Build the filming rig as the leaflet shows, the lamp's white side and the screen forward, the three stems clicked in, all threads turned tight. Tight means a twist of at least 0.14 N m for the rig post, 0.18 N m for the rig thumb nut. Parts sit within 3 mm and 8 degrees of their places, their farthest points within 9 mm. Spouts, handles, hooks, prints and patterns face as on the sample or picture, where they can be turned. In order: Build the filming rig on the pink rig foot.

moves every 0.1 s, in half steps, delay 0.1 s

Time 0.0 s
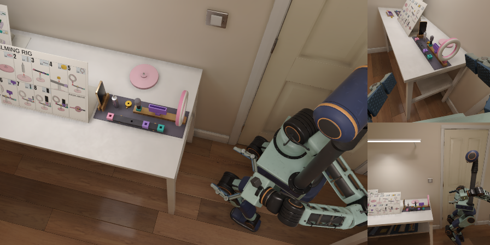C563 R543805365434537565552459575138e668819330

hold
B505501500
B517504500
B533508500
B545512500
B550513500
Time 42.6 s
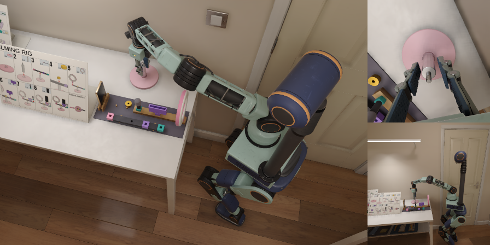C563 R462853504498600501542500591040e513765434

R499500498500386500500e511486514
R500500500500388500500
R500500500500390500500
R501500502500388500500
R500500500500388500500
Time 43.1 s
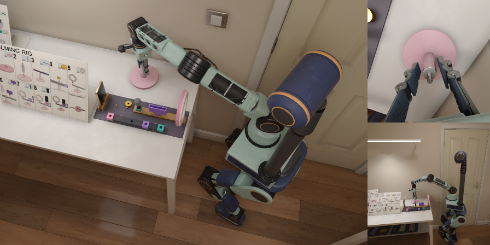C563 R461853504498600502443498582040e516760438

R502500499499388498500
R500500500499388498500e511492517
R500500500498388501500
R500500500498388501500
R501500502500388500500
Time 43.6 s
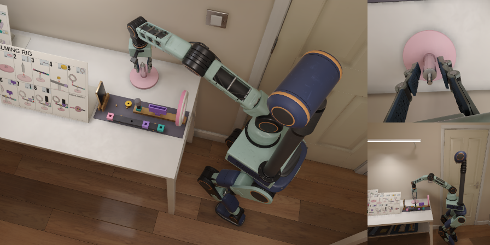C563 R462853504498600501402498480040e521756444

R500500500500388500500
R500500500500388500500
R500500500500388500500
R500500500500388500500
R500500500500388500500e511496517
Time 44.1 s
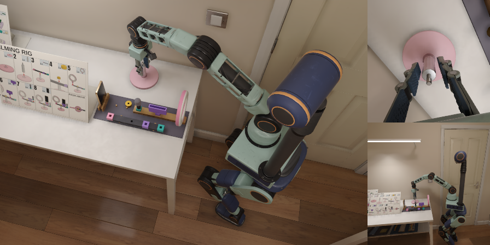C563 R461853504498600502459501409040e524754449

R500500500498388501500
R500500500498390501500
R501500502500388500500
R502500499500388500500
R500500500500390500500
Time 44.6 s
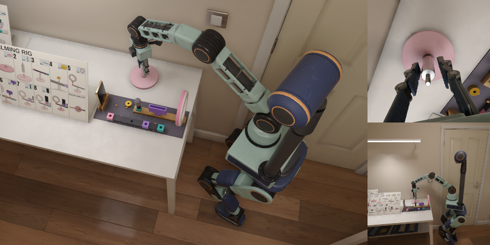C563 R461853504498600502567503426040e529753456

R501500502500390500500
R500500500500390500500
R499500498500390500500e511502517
R500500500500388500500
R500500500500388500500
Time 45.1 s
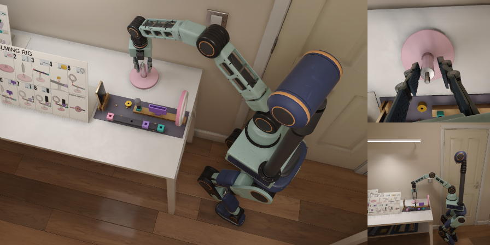C563 R461852504498600502599502510040e532753461

R500500500498398501471
R500500500498440501500
R501500502500480500500
hold
hold
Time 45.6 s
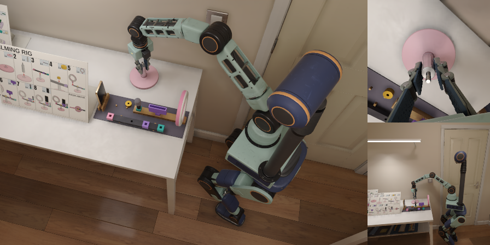C563 R461852504498600502577501564025e535754465

hold
R503500500500512500500
R503500500500550500500
R503500500500586500500
R503500500500604497500
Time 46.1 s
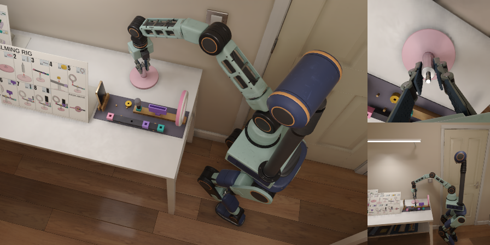C563 R461852504497600502594502535024e534753463

R503500500500608497500
R504500502502608499500
R504500502500606497500e481500474
R504500502500608497500
R506500501500608497500
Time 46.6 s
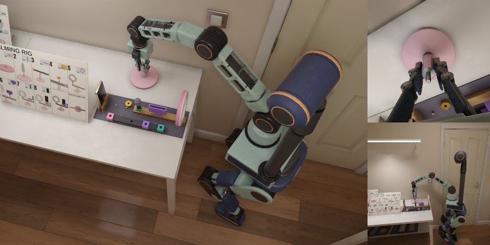C563 R461853504497600501586503449024e531753458

R506500501500608497500
R507500499500608497500
R507500499500608497500
R507500499499608498500
R507500499499606498500
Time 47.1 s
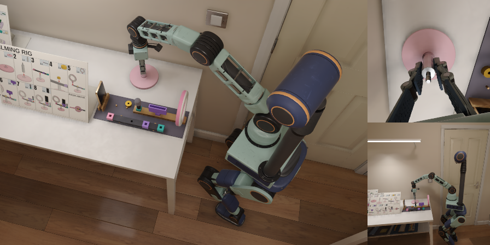C563 R461853505497600502494502400024e526753452

R507500497497606497500
R507500497497608497500e480510475
R507500497497610497500
R506500495497608497500
R506500495499606498500
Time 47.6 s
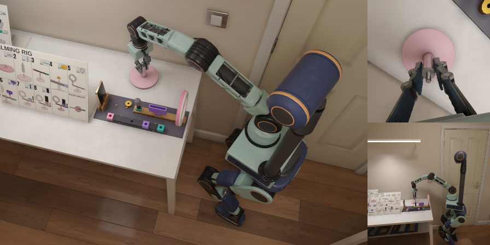C563 R461853505497600502413499450024e522755446

R506500495499608498500
R505500493497608500500
R503500495497608500500
R503500495497608500500
R502500493499606498500
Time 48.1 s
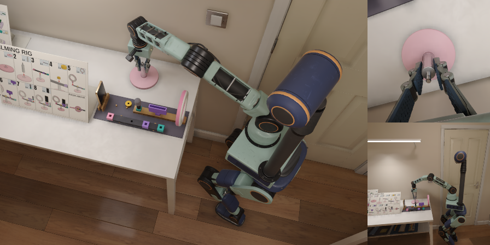C563 R461853505498600502411497545024e519758441

R501500494499608498500e483518475
R501500494500608500500
R501500494500608500500
R499500496499606498500
R499500496499604498500
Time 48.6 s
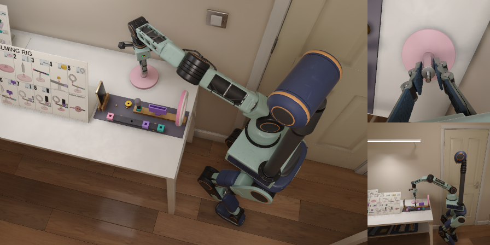C563 R462853505498600501479498598024e515761437

R499500496500594500500
R499500498500582500500
R499500498500570500500
R499500498500558500500e490514488
R499500498500548500500
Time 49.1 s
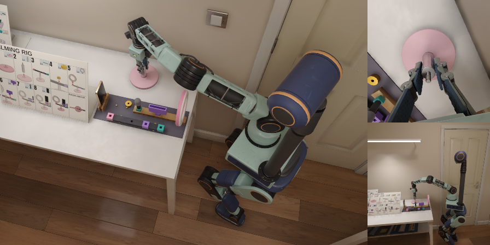C563 R462853504498600501558500582024e512765433

R500500500500540500500
R500500500500530500500
R500500500500522500500
R500500500500516500500
R500500500500512500500
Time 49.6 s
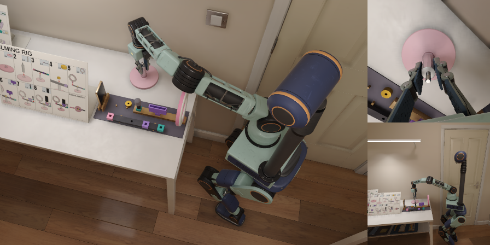C563 R462853504498600501576501565024e511766432

hold
hold
R500500500500502500519
hold
hold
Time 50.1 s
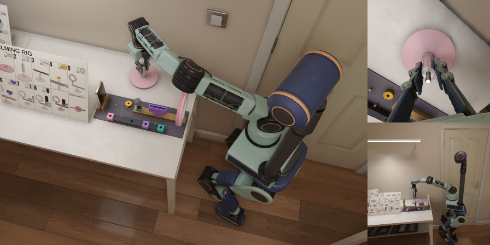C563 R462853504498600501578501563030e511767432

hold
hold
hold
R500496500
R500480500
R500464500
